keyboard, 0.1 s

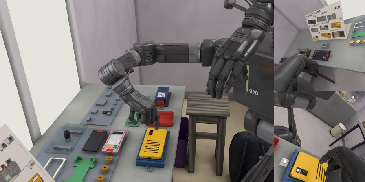R -11 574 879, -1 100 0, 92 1 -40, 44, tips 15 8 119, 15 90 126, 6 44 74, -10 41 65, -22 39 59. L 199 317 644, 0 100 0, 84 0 55, 96, tips 15 12 123, 21 -106 124, 4 -106 125, -13 -107 122, -28 -104 102. Base. Camera 660, -3 45 89, 100 7 0

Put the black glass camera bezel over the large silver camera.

R> a10 w13 e3 x14 thumb 0 3 -1 index 0 -4 -5
